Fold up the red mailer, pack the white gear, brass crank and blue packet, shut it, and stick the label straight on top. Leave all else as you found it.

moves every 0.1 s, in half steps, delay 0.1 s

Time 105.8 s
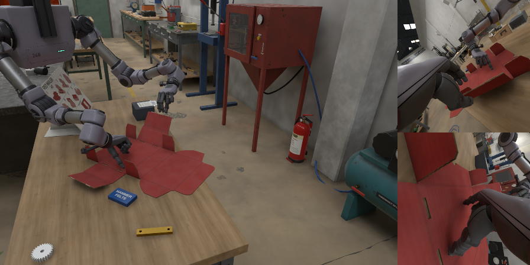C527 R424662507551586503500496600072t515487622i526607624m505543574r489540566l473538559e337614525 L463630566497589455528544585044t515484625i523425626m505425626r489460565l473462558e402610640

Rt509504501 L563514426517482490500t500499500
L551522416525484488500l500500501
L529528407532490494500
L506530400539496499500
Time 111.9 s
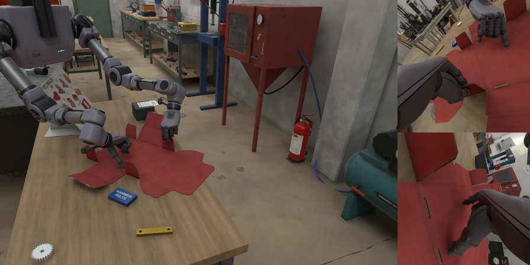C527 R424662507551586503499497600072t515488622i526607624m505543574r489540566l473538559e337614526 L467651531504600498525501597000t514462624i521450623m505446626r488458556l472460551e403595590

L475494512484500470500
L468492517478500462500
L460496519476498458500
L457502520478498462500
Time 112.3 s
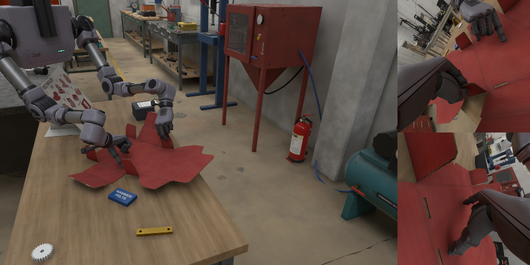C527 R424662507550586503499497600072t515488622i526608623m505543574r489540566l473538559e337614526 L463650533529594484526508596000t514462624i521450623m505446626r488458556l472460551e387612598

L457510520485500474500
L458518520493500486500
Ri500501499 L456522519t507476489i499510495r500499500
L452526520
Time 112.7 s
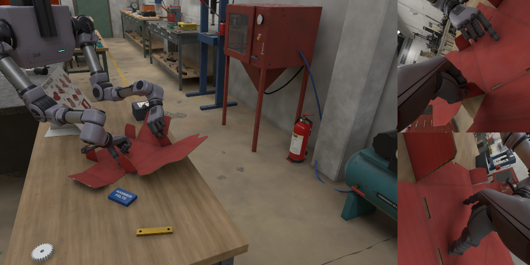C527 R424662507550586503499497600072t515489622i526608623m505543574r489540566l473538559e337614526 L457650535542587477527512595000t512461623i521450624m505447625r488457556l472460551e374619602

L454532524
Ri500500499 L456536523t510477490m500516491
L457540522
L464542522
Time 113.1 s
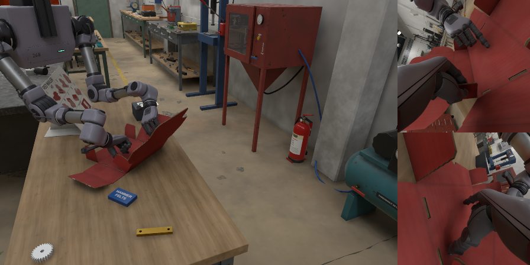C527 R424662507550586503499497600072t515489622i526608623m505543574r489540566l473538559e337614526 L450653538543587477527512595000t512460623i521449624m505447625r488457556l472460551e366622605

L471542518
L480534514
Ri500500499 L487524510
hold
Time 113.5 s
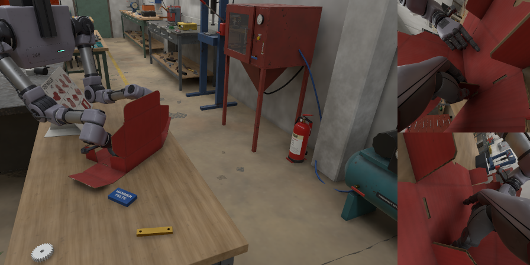C527 R424662507551586503499497600072t515488622i526608623m505543574r489540566l473538559e337614526 L447657540542588477527512595000t514461623i521449624m505448624r488457556l472460551e363624607

Ri500499500 Lt508477490i499512494m500514493
Ri500499500
Ri500499500
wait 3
L495512504
Ri500499500
hold
hold
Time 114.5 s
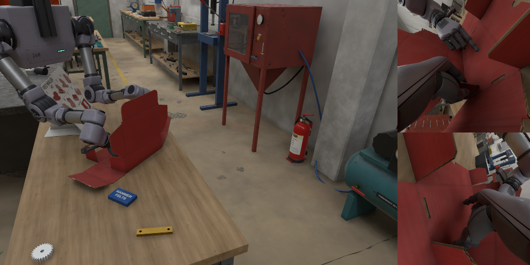C527 R424662507550586503499497600072t515488622i526608624m505543574r489540566l473538559e337614526 L447657540542588477527512595000t514461623i521449624m505448624r488457556l472460551e363624607

hold
Ri500499500
R492520506
R492510506 Lt509477490i499513493
R492490506i500499500
R494462505
R495442504t504503501i500502499
R500438500t494498500i500502499
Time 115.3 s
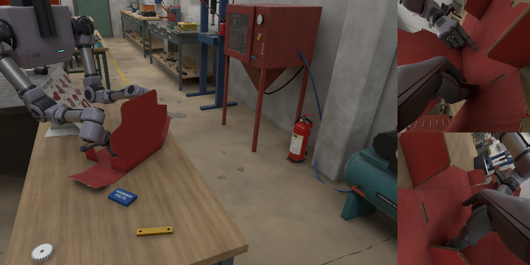C527 R423657508550587504499495600067t524491623i526603625m505543574r489540566l473538559e337614526 L446657541542588477527512595000t515461623i521449624m505448624r488457556l472460551e363624607

R500454500t491497500 Lm500513494
Rt493497500
R499496503
hold
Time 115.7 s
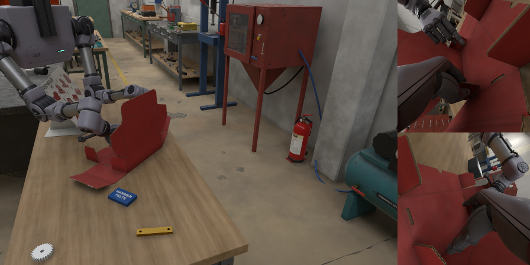C527 R423650508549587505500495600069t516488623i525601626m505543574r489540566l473538559e338613527 L446657541542588477527512595000t515461623i521449624m505448625r488457556l472460551e363624607

Rt499500500
hold
hold
R500502500
hold
R500500500
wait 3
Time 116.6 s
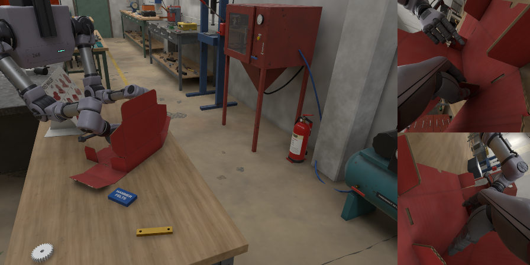C527 R423649508550587505500495600069t515488623i525601626m505543574r489540566l473538559e338613526 L446657541542588477527512595000t515461623i521449624m505448625r488457556l472460551e363624607

Rm500500502
Rm500503518
Ri500505499m500521540
Rm500544545
Rm500553530
Rm500542510
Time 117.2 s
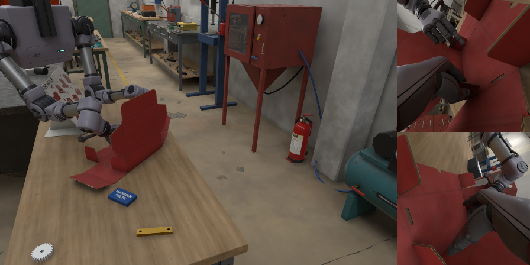C527 R423649508550587505500495600086t515488623i526605625m505574622r489540566l473538559e338613526 L446657541542588477527512595000t515461623i521449624m505448625r488457556l472460551e363624607

Rm500522500 Lt507477490i499514493m500512494
Rm500509499
Rt500501500i500496501m500499499
R494500496500506496500t500504501i499492501m500494500
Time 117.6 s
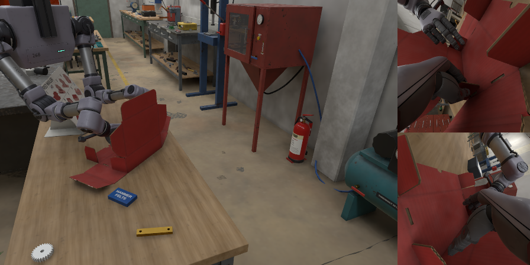C527 R423649508550587505500495600096t515488623i526605624m505606625r489540566l473538559e338613526 L446657541542588477527512595000t515461623i521449624m505448625r488457556l472460551e363624607

R486498489500514491500t500507501i499490501m500491500
R475496485502524486500t500509501i499490500m500490500
R468492484504530480500t500510500i499490500m500489500
R460488486505534478500t500511500i499490500m500489500
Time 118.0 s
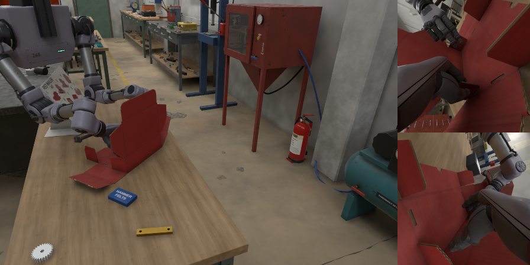C527 R420648505556583499511494599081t515497624i525592625m505594625r489540566l473538559e328619529 L446657541542588477527512595000t515461623i521449624m505448625r488457556l472460551e363624607

R454484486505534478500t500511500i499489500m500489500
R450484488504532480500t500511500i499489500m500490500
R445486486501532484500t500511500i500495500m500495500
R443488487500530487500t500504500i500496500m500495500
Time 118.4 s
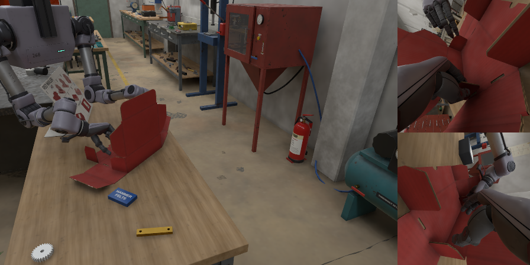C527 R411645502566574486533488593054t515510624i523579626m505581625r489540566l473538559e310626535 L446657541542588477527512595000t515461623i521449624m505448625r488457556l472460551e363624607

R440488491499526489500t500504500m500496500
R440490495502524490500t500501500m500499500
R439492502506524493500t501514498i499493499m500494499r500500499l500500499
R442496512511520495500t500501500i500500499m500499500r500500501l500499500
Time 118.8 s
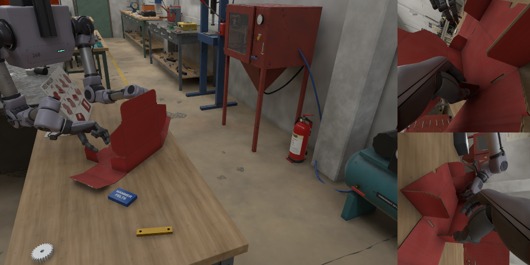C527 R399642500568569474550484585046t515516624i523576625m505577625r489540566l473538559e294628541 L446657541542588477527512595000t515461623i521449624m505448625r488457556l472460551e363624607

R446496517514516498500t499499500i500502500l500500501
R462504513513510499500r500500501l500500501
R485516505 Li499515492
R498522501
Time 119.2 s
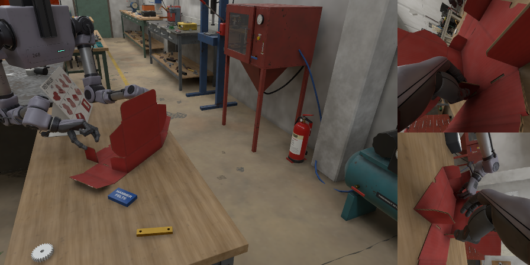C527 R389642502566570473558476578044t515517624i523576625m505576625r489540567l473537560e284628544 L446657541542588477527512595000t515461623i521449624m505448625r488457556l472460551e363624607

R500522500
R498522501
R499524503
R501522502
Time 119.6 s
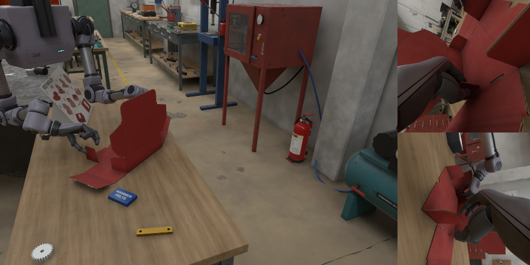C527 R389646502566570473557476578044t515517624i523577625m505576625r489540567l473537560e283627544 L446657541542588477527512595000t515461623i521450623m505448625r488457556l472460551e363624607

R501522502
R500514500
hold
hold
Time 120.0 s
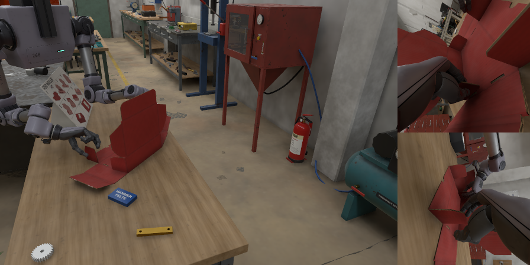C527 R390650502566570473557476578044t515517624i523577625m505576625r489540567l473537560e283627544 L446657541542588477527512595000t515461623i521450623m505448625r488457556l472460551e363624607

R498500501
hold
Lm500511495
hold
R498500501
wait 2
R500500500t500501500i500499500m500499500
Rt500505500i500496500m500496500
R500500500500498500500i500495500
Rt500504500i500495500m500496500
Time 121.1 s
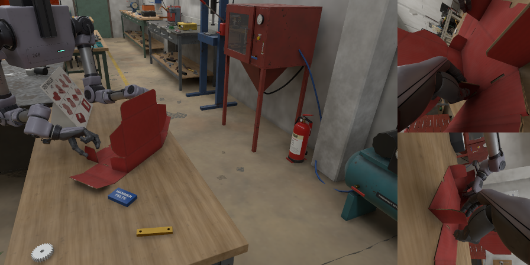C527 R389650502566570473557476578039t515520624i523574625m505574625r489540567l473537560e283628543 L446657541542588477527512596000t515461623i521449624m505448625r488457556l472460551e363624607

R499500498t500504500i500495500m500496500
Ri500495500m500496500
R500500500500498500500t500503500i500495500m500496500
R500500500t500503500i500495500m500496500 Lt507478491i499516492
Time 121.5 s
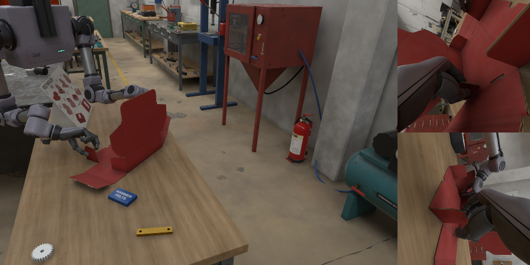C527 R389650502567570474557476579029t515524624i522568625m505569625r489540567l473537560e283628543 L446657541542588477527512596000t515461623i521449624m505448625r488457556l472460551e363624607

Rt500504500i500495500m500496500
Rt500504500i500495500m500496500
R500500500500498500500t500504500i500495500m500496500
Rt500504500i500495500m500496500
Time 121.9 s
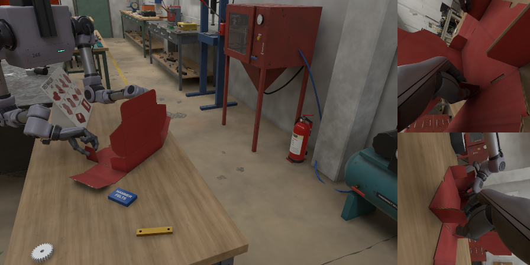C527 R390650502567570474556476579019t515528624i522561625m505564625r489540567l473537560e282628542 L446657541542588477527512596000t515462624i521450624m505448625r488457556l472460551e363624607

R499500498t500504500i500495500m500496500
Rt500504500i500495500m500495500
R500500500500498500500t500504500i499495500m500495500
R502500499t500504500i499494500m500495500
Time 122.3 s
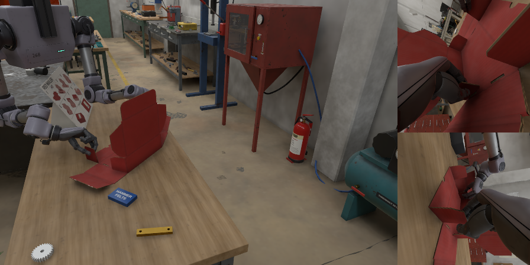C527 R390650501567570475555476580008t515533624i521555626m505558625r489540567l473537560e282628541 L446657541542588477527512596000t515462624i521450624m505448625r488457556l472460551e363624607

R505500497503500507500t500504500m500495500
R509498496509500518500t500504500m500495500
R523494492518500534500t500501500i500497499m500500499
R535492486524500546500t501511496i499493497m500497497r500500498l500500498
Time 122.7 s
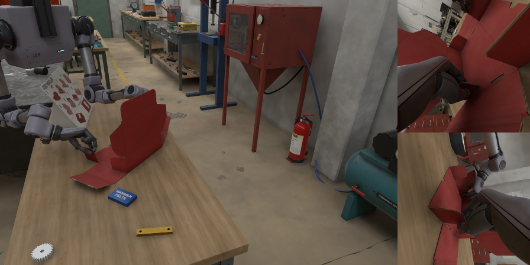C527 R391650501561576479556477579001t515536625i521551626m505553626r489540567l473537560e290628538 L446657541542588477527512596000t515462624i521450624m505448625r488457556l472460551e363624607

R541498483527500552500t503521491i499489495m500492495r500500497
R541504483525500552500t504528487i499486494m500488494r500500497l500500497
R537512485521500545500r500500497 Lt507477490i499516491m500509496
R536522487518500538500r500500497l500500498
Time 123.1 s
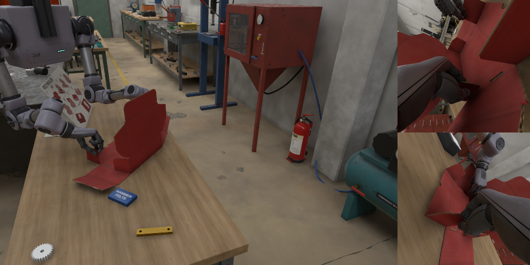C527 R398649498531595494563484576000t514538623i521549625m505553624r489540563l473538557e312625528 L446657541542588477527512596000t515462624i521450624m505449625r488457556l472460551e363624607

R532530489512500525500r500500497l500500498
R527536492507500514500t506525489r500500497l500500498
R522542494
R518546496m500487493r500501497l500501498
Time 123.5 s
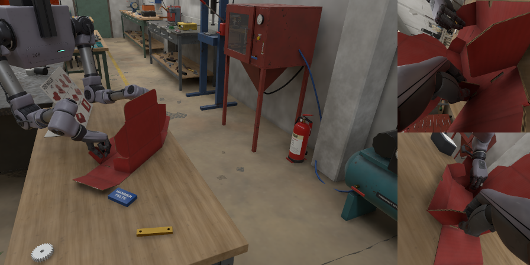C527 R404652495516599502565488575000t512539623i521549625m505554625r489540560l473538555e322621523 L446657541542588477527512596000t516462624i521450624m505449625r488457556l472460551e362624607

R516550497
R510550498
R504544500t509524490r500501499l500501498
R498538501
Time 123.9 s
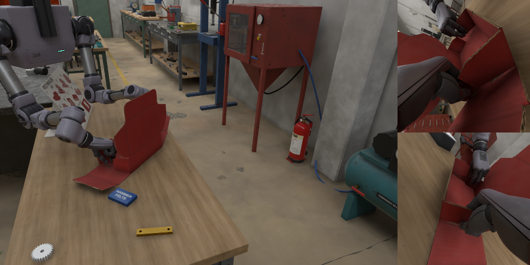C527 R409659493516599502565488575000t511539623i521549625m505554625r488541557l473538553e325619521 L446657541542588477527512596000t516462624i521450623m505449625r488457556l472460551e362624607

R495528503
R493520503i499486493r500501499l500501499
hold
R492518506500500500500
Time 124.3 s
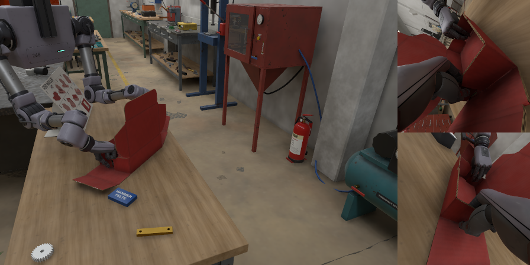C527 R410661493516599502565488575000t512540623i521550625m505554625r488543556l472540551e326619521 L446657541542588477527512596000t516462624i521450624m505449625r488457556l472460551e362624607

R492516506t507518493i499489496m500489495
R495510503t502506498i500496499m500496498
R496502502t500499500i500500499m500500499
R498500501i500501500m500501500
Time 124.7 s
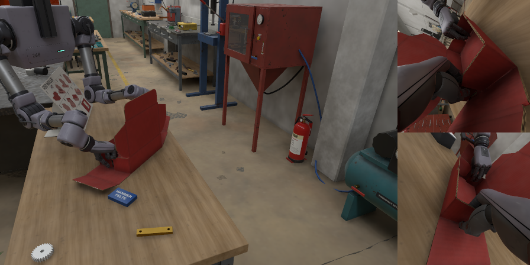C527 R410661492515599503565488575000t512539623i521550626m505554625r488543556l472540551e326619520 L446657541542588477527512596000t516462624i521450623m505449625r488457556l472460551e363624607

R500500500i500504501m500501500
R499498498t501501499i500503500m500502500
R498494501t501497500i501507500m500504500r500499502l500499502 Lt506477491
R498492501t502493501i501513500m500506500r500499505l500499504
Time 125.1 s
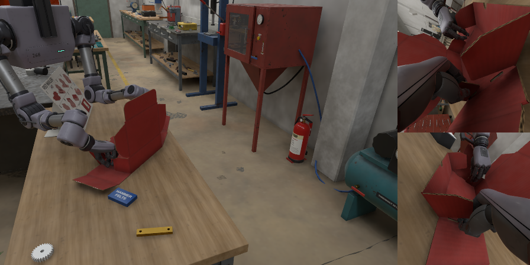C527 R410660492515599502565488575000t512538623i521549625m505556625r488543556l472540551e326619520 L446657541542588477527512596000t515462624i521450623m505449625r488457556l472460551e363624607

R498490501i501511500r500499505l500499504
Rt502497501r500499506l500499505
Ri500502500r500499505l500499504
Rr500499504l500499504
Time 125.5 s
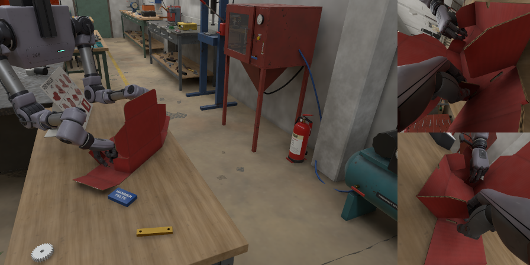C527 R409658492516599502565488575015t515531624i522561626m505561625r489541563l473538557e326619520 L446657541542588477527512596000t515462624i521450623m505449625r488457556l472460551e363624607

hold
Rt500499500i500502500m500502500
R498498501t500495500i501506500m500506500
R496496502499500498500t500492500i501509500m500509500
